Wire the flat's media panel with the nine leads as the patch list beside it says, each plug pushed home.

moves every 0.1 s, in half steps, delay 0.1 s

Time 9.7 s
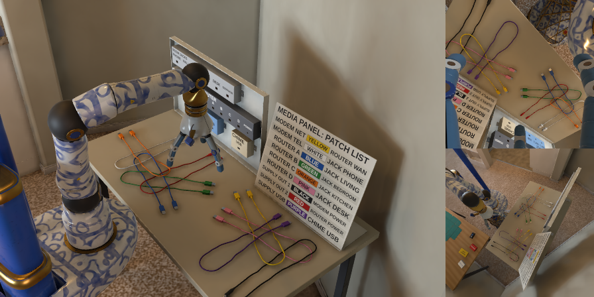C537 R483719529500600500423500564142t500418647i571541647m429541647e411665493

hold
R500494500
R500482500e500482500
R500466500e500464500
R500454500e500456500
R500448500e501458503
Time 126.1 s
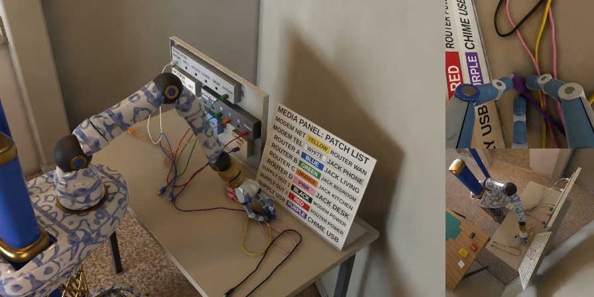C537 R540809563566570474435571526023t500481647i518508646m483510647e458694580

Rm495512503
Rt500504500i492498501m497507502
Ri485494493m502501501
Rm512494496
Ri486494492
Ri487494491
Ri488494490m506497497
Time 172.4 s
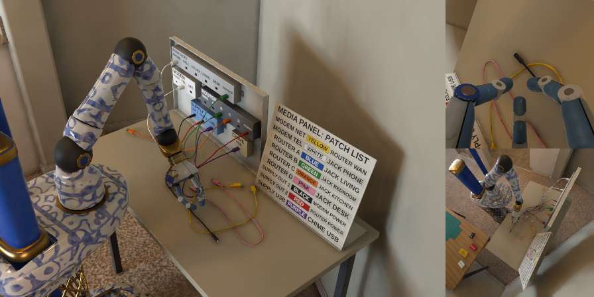C537 R482793555543570443457571555022t500481646i516510647m483510646e432668587

R520550477503510499500
R509532492501504498500
R501510498
hold
hold
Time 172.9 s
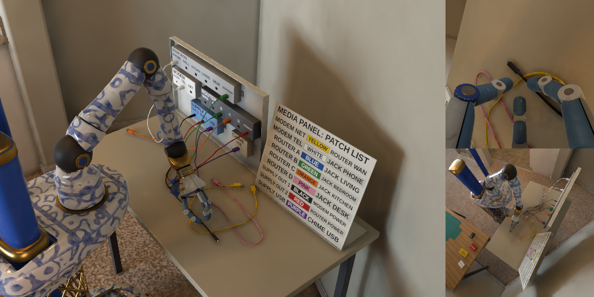C537 R485801550539570441461571559022t500481646i516510647m483510646e441678590

R500500500
hold
R510504487
R527512465500498500500
R536522454
R531528458
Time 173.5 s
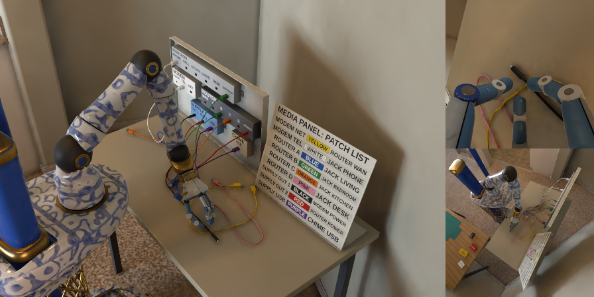C537 R489803545540570441461571559022t500481646i516510647m483510646e443680589

R521530473502498501500
R510528487
R503520495
hold
R501506498i501504502m499504502
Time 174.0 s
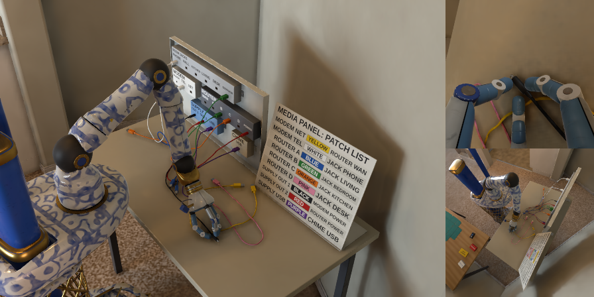C537 R493810540540571442460570559020t500481646i516507646m484507646e448687589

Ri502507502m499507502
Ri503510503m499509503
R499504502i504512504m498512503
R498506503i504514503m498513503
R496506507i505515503m497515503
R492506509
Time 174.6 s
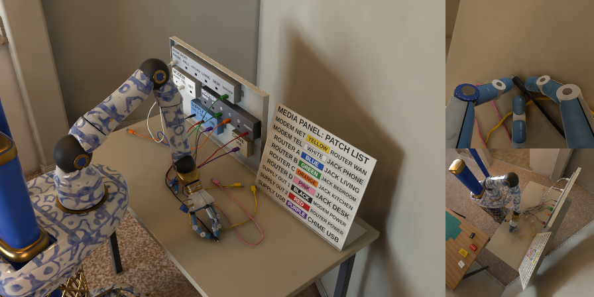C537 R493809540540571442461571559020t500481646i516508646m484508646e448687589

hold
R496508507
hold
hold
R498506503
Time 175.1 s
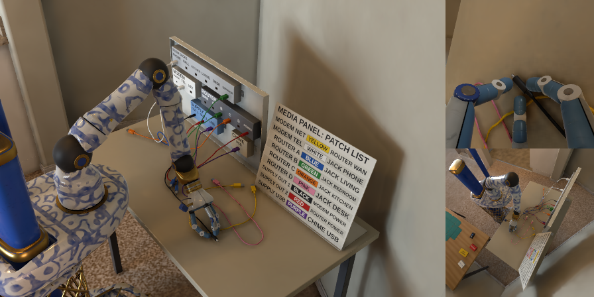C537 R493809541540570441461571558021t500481646i516509646m485509647e448686589

R498504503
hold
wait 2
R497504505
R497502505
R498502503
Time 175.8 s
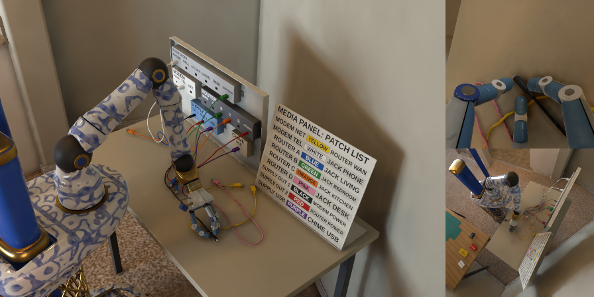C537 R492808541540571442461571558023t500481646i516512647m485511647e447686589

hold
hold
Rt500502500i499496499m500495499
Ri491491496m511489494
hold
Ri492494497
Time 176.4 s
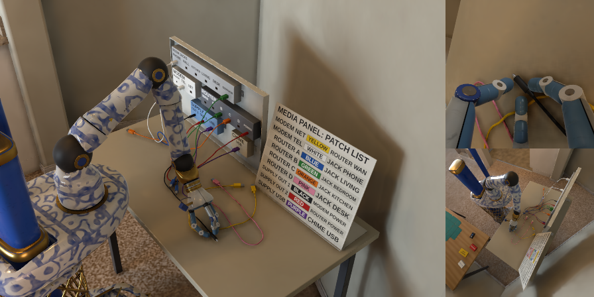C537 R492809542540571442460570559019t500482646i515510646m486509646e447686589

Ri496497499
Ri495497499m505497498
Ri494496498m506496497
Rm507495496
Ri493496497
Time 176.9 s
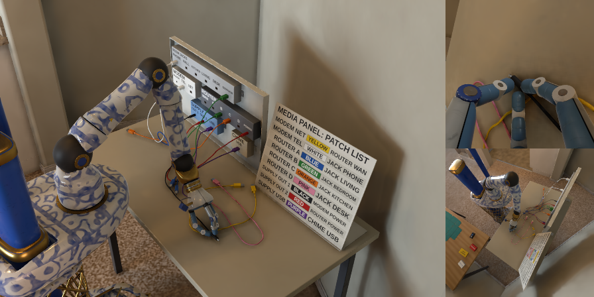C537 R492809542540571442460570559009t500483646i511504645m492502643e447686589

Rm508497496
Ri492497497m508497496
hold
Ri489498495m511499494
Ri484497491m516499490
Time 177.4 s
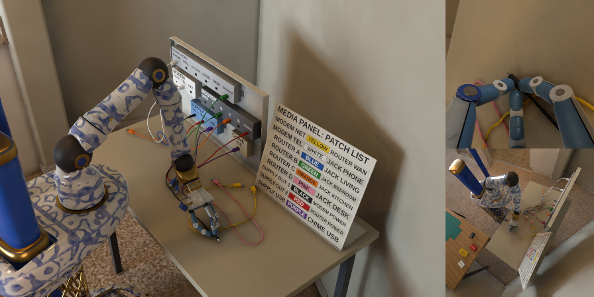C537 R492809542540571442460570559008t500483646i511501645m492498643e447686589

hold
Rm516499491
Rm515500492
hold
hold
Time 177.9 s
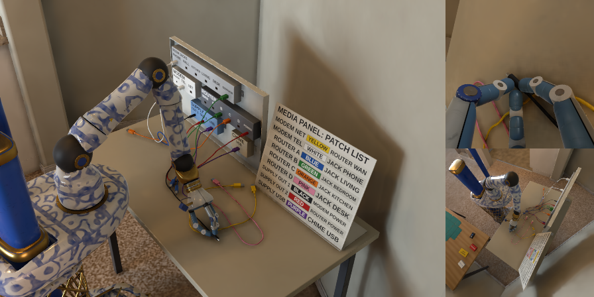C537 R492809542540571442460570559007t500483646i511501645m493498642e447686589

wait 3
Rt500498500i506504499m493504500
hold
Ri507504499
Ri508506501m491507502
Ri503505502m494507504
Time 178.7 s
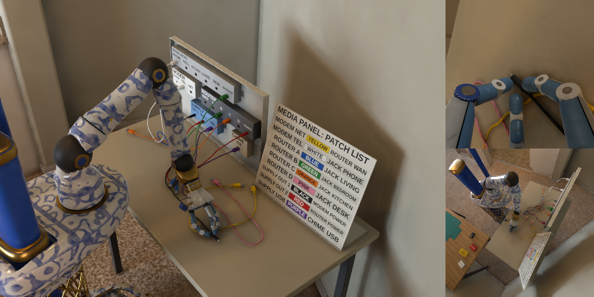C537 R492809542540571442460570559017t500481646i516505644m487502642e447686589

Ri500504502m497506504
Rm500504503
hold
Ri499500501
hold
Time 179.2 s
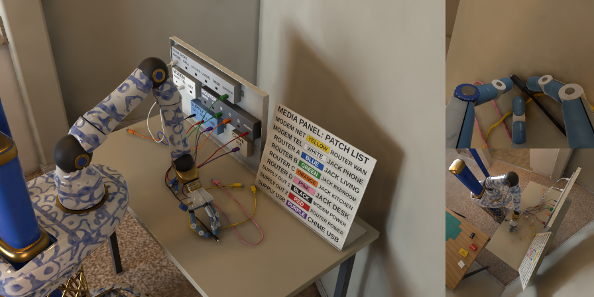C537 R492809542540571442460570559023t500481646i517509646m483509646e447686589

hold
R495480504
R491464511
R481468524
R474482536
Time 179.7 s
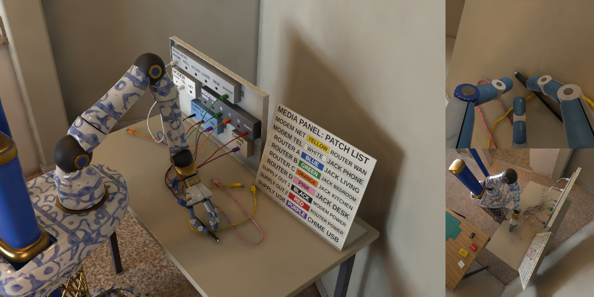C537 R491804543540571442460570559022t500481646i517509647m483509646e445682588

R476490537
R481494528
R489498515
R497500505
hold
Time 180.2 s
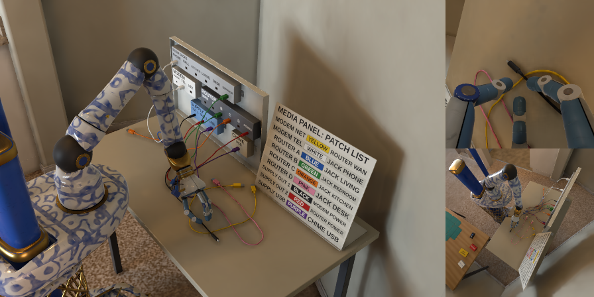C537 R486802551540571442460570559022t500481646i517509647m483509646e440678590

hold
Ri496498499m503498500
hold
Ri497499500
hold
Rm501500500
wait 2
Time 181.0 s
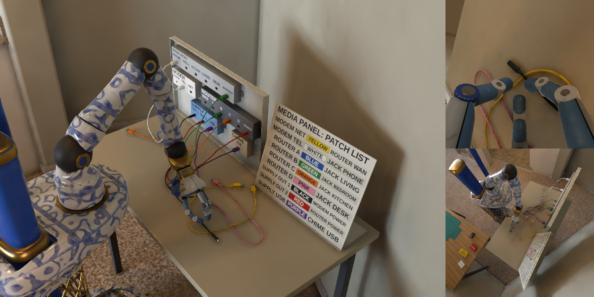C537 R486802551540571442460570559017t500481646i514508647m486508646e440678590

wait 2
R513506478498496499500
R527516458498494499500
R526524459500494500500
R517530471
R509528484
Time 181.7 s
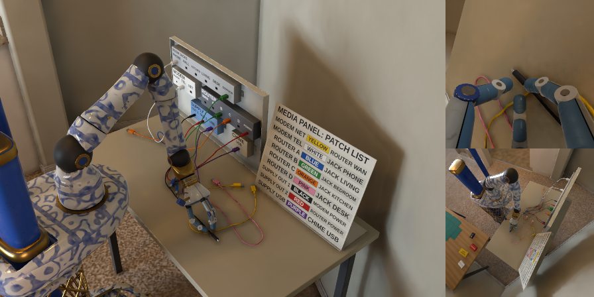C537 R491806543542571443458571557017t500481646i513508647m487508646e444682590

R506522494500498500500
R502512497
hold
Ri501503501
Ri501505501
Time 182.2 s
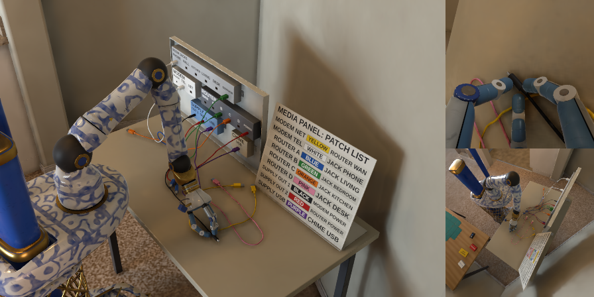C537 R492810542542571443458571556015t500481646i513506646m487505645e447687591

Rt500502500i500503501m510497497
Ri493498500m514494492
Ri486494492m514494492
Ri487494492m513493491
Rm514495490
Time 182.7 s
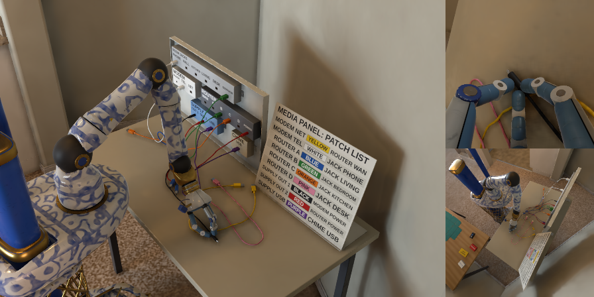C537 R492810542542571443457571556007t500483646i510503645m493501643e447687591

Ri491499495
Ri491501496m514498491
hold
hold
Ri491501496
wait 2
Ri485497491m514496490
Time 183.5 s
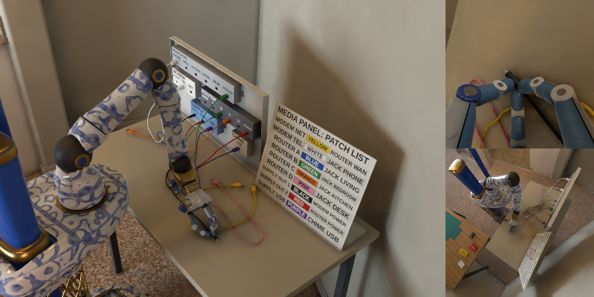C537 R492810542542571443457571556006t500483646i510501643m494500642e447687591

hold
hold
hold
Rm515497491
hold
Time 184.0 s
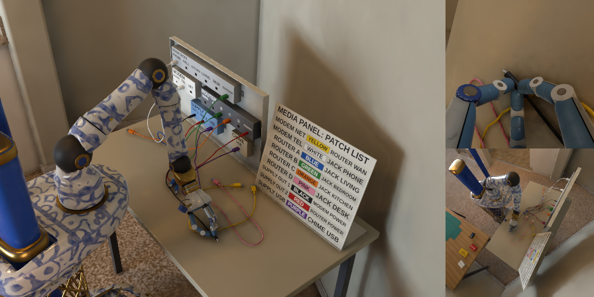C537 R492810542542571443457571556006t500483646i509500643m494499642e447687591

hold
hold
hold
R501466503502500501500
R499432506503498502500
R482416522507498504500
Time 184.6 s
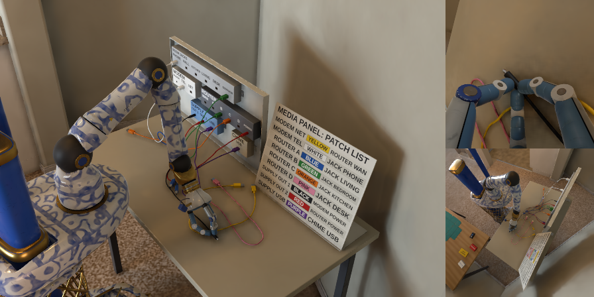C537 R492807542542571444457570557006t500483646i509500643m494499642e446684590

R466412543509500508500
R449422563510500510500
R437434577510500510500
R432446585512500511500
R430454589512498511500
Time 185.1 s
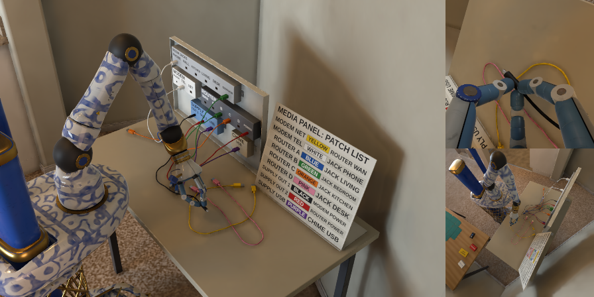C537 R481786556538578451452562562006t500483646i509500643m494499642e429660578

R431458592512496511500
R429462595511492513500
R430466596511486513500
R432466597511482513500
R433470600509478512500
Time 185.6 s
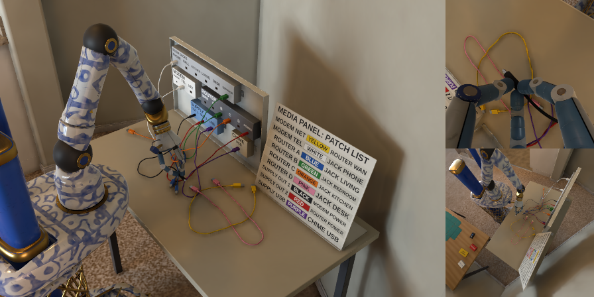C537 R460774584533587464440549564006t500483646i509500642m494499642e413650570

R435474601507474511500
R436478606507468511500
R440480608506466510500
R444482609504464509500
R444484609505462507500
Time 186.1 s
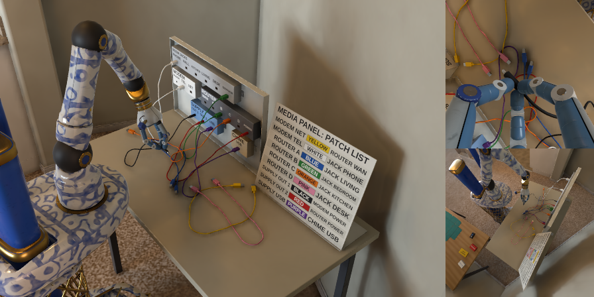C537 R445767610533592477423540549006t500483646i509500642m494499642e408649572

R443484610505460507500
R441484609503460506500
R440484608502460504500
R437484605502460501500
R433482604502462501500
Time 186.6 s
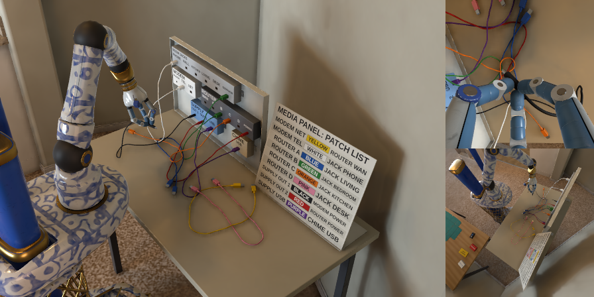C537 R429763640534594491408535518006t500483646i509500642m494499642e407653581

R434480603503462499500
R442482608503462495500
R454486612504460493500
R474490617506460490500
R495496617508460486500
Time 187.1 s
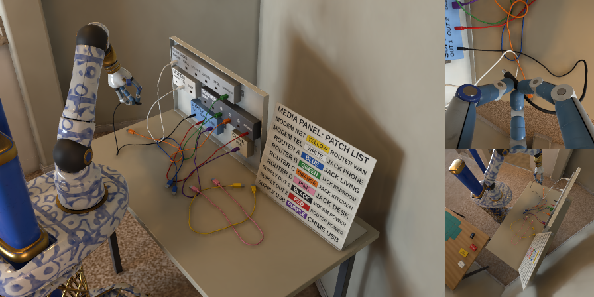C537 R414758670537593504408537484006t500483646i509500642m494499642e404663595

R521504616510460483500
R545512609512460479500
R564518602515462479500
R572522591516468481500e524548530
R576526572514472483500
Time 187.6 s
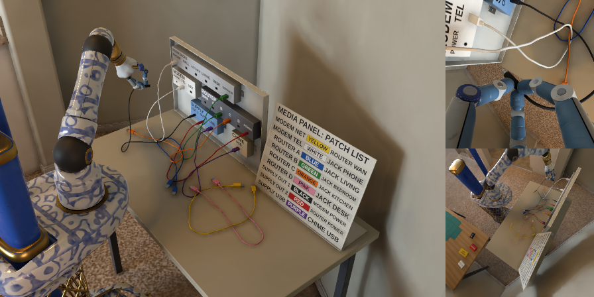C537 R421760700546585526427552457006t500483646i509500642m494499642e403677609

R577532551512478486500
R568530530509486492500
R555526516507490495500
R534516506
R512506500
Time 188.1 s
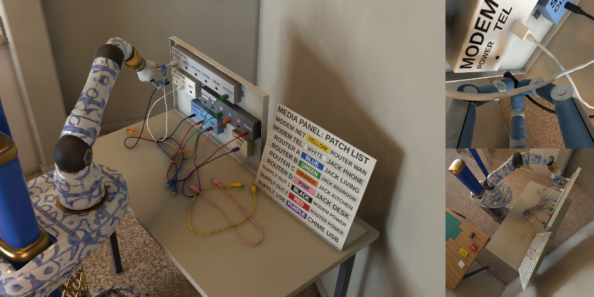C537 R439767713548578540441563450006t500483646i509500642m494499642e411686613

hold
hold
R508498507499502502500
R514498512496504502500
R515500511496504502500
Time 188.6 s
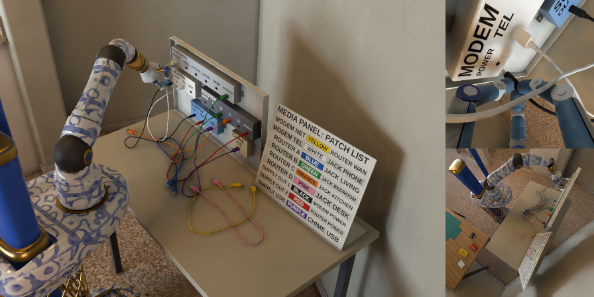C537 R441767714548578541441563450006t500483646i509500642m494499642e412687613

R512500507
R509498505
R508498507
R509496508
R511496509
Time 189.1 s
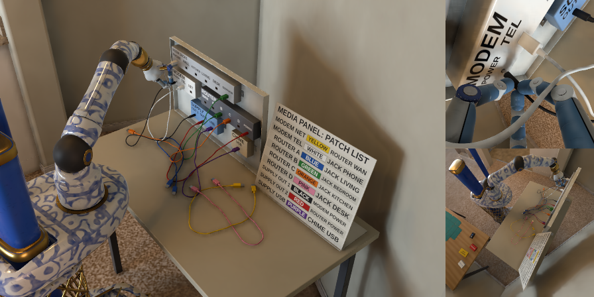C537 R444768716548579539439561450005t500483646i509501642m494500642e413691615

R516496509i486496492m515495490
R517496510
R517496510i487493491m515493489
R519496511
R517498510
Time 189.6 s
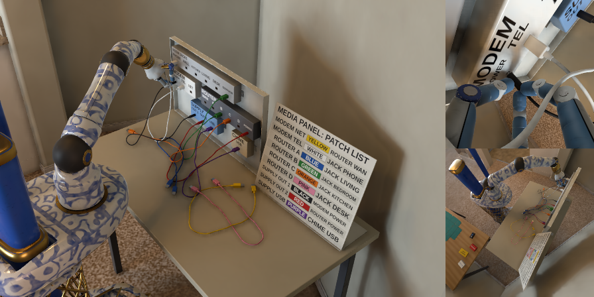C537 R445767718547579538439561450007t500483646i509506643m494504643e413693616

hold
hold
Rt500498500i490493493m511494493
Ri506504499m494504499
hold
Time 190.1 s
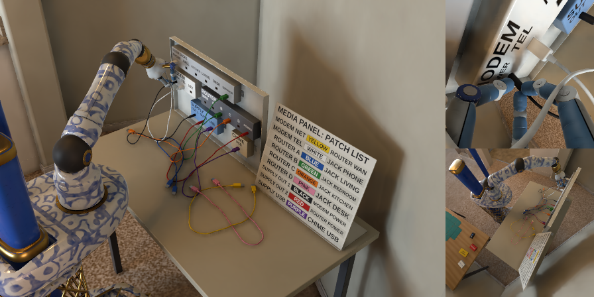C537 R446766718547579538439561450008t500482646i510506643m494504643e414694616

Ri507503499m493502499
Ri507503499m492502500
R504500500t500498501i508503500m492504502
Rt500497501i504502500m495503502
Rt500496502i501501501
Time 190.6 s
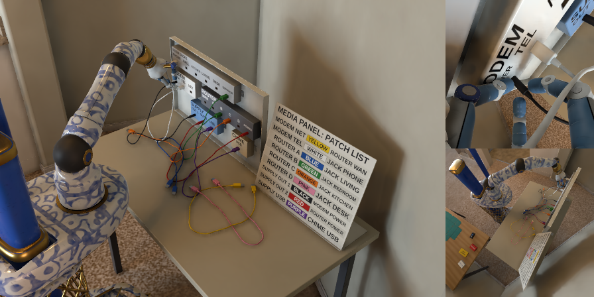C537 R448766719548579539439562450022t500483646i519511641m484509643e414695616

Rt500495502
Rt500493503
Rt500492502
Rt500491503
Rt500491503
R501494498t500491503
R486474488499506502500t500491503
R470448476499514502500
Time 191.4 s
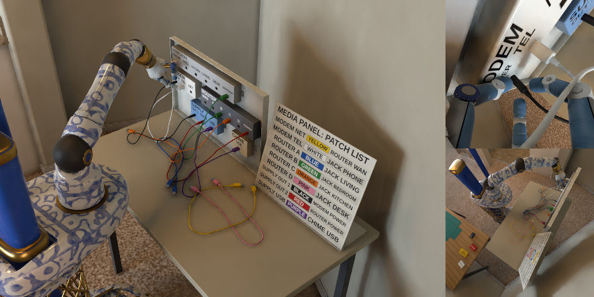C537 R447766718548579538439561450026t500479647i519511642m482510644e414694616

R452426463502520501500t500498500
R440420452499524502500t500507497
R441428434498532503500t500509497i499499501m501500501
R451446414498544503500t500506498i498499502m501500502
R472482396496556502500t500502500i497498502
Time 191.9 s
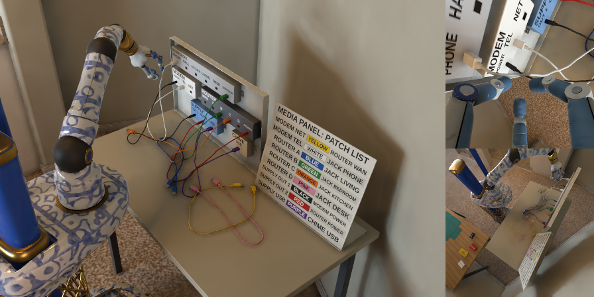C537 R434747705554580527428561467025t500480647i519511643m483510644e406679610

R493516388495564504500i497498502m501499502
R510538388497564505500i499499502
R517548387497566505500i500500502e513490489
R522552390497566505500
R530554393497566505500
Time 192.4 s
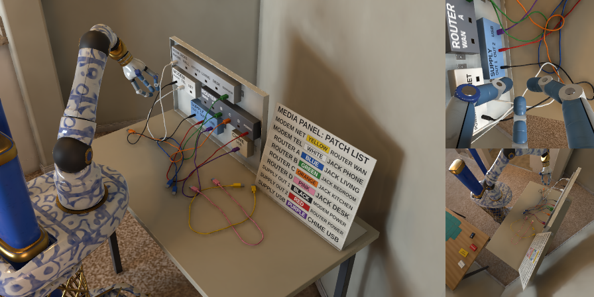C537 R434754674557582493419558512022t500481647i517510646m484510647e403670604

R533556395497566505500
R538558395500568504500
R540558399500570504500
R542560400500570504500
R546560402501570505500
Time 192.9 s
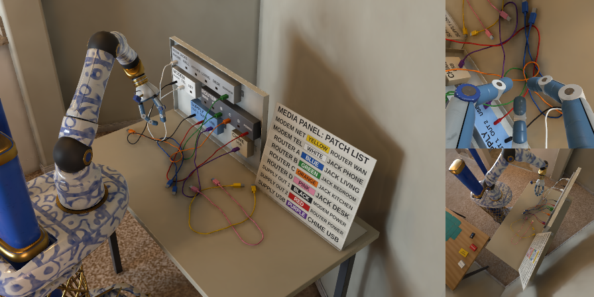C537 R443769645540584463440555558022t500481647i517510646m484509647e410670601

R547558403502568504500
R546558404502566504500
R543558409503564502500
R539560421503560502500
R531560435503550502500
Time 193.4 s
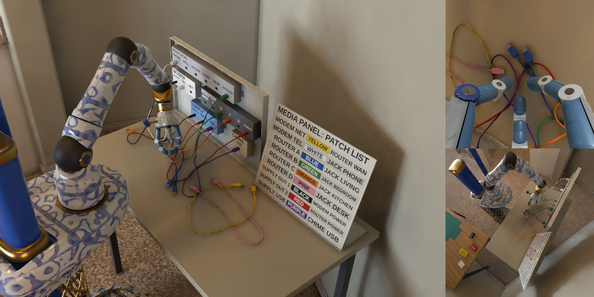C537 R454786618509586450485551585022t500481647i517510646m484509647e424673598

R520560458502536501500
R509554477502524501500
R502532492
R499510497
R498500499501500498500
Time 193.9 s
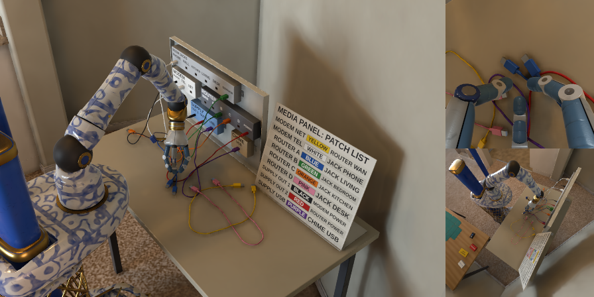C537 R457799610496586450506550586022t500481647i517510646m484509647e433680598

hold
hold
Ri497498500m503498500
hold
Ri497498500
hold
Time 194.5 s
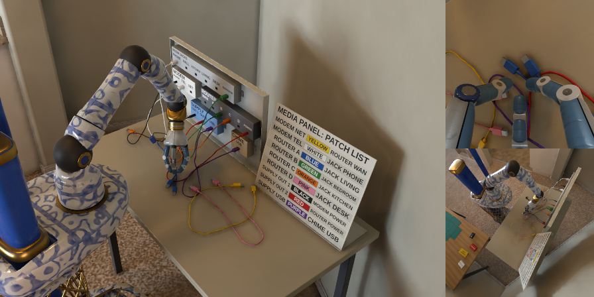C537 R457799610497587450506550586019t500481647i515508646m486508647e433680598

hold
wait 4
R501516478
R502534460
R501540462
R501540475
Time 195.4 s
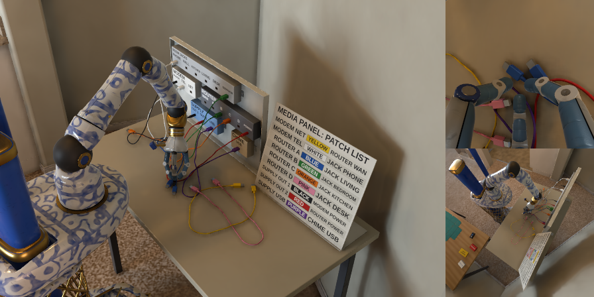C537 R457804605496587450506550586017t500481647i514508646m487508647e434681598

R500534488
R500524493
R499514497i502503502
Ri505509505
Ri507514505m500501500
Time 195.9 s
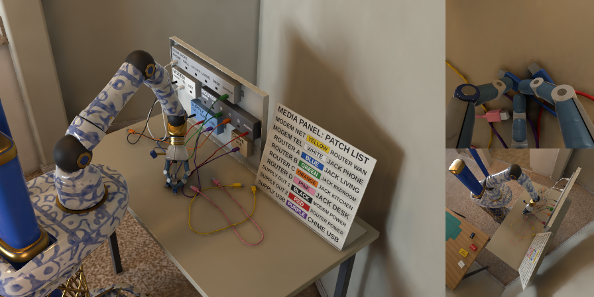C537 R458810602496587450506550587013t500481647i509502643m487507646e436685599

Ri509519506m500502501
Rm500501501
R498506499i509519505
R497504501i509519505m499500500
R499504502i509519505
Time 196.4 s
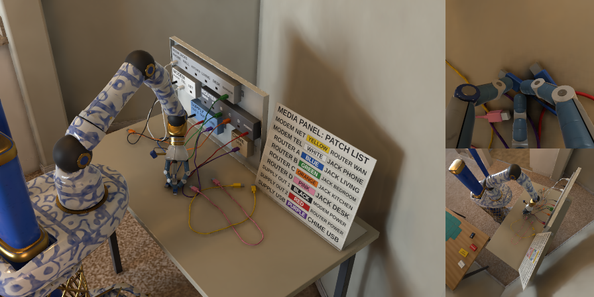C537 R458809602496587451506550587014t500481647i509504645m487508647e436684599

Ri509519505
hold
Ri509519505
hold
R498504503
R498502503
R498502503i510517505
Ri512512504
R498504503i513508504
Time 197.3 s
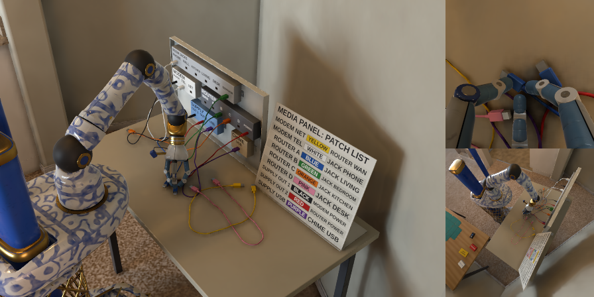C537 R458809602496587451506550587018t500481647i511511647m486508647e436684599

Ri514504503
Ri512501502
Ri508501500m511494496
Ri493496499m514492492
Ri486495495m513492492
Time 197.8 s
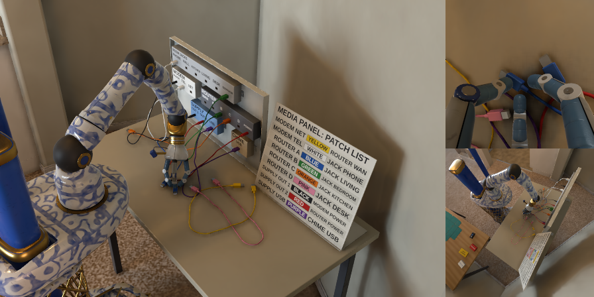C537 R458809602496587451506549587021t500481647i520509648m488507646e436684599

Ri487495496m512493492
Rm509495492
Rm508496493
hold
hold
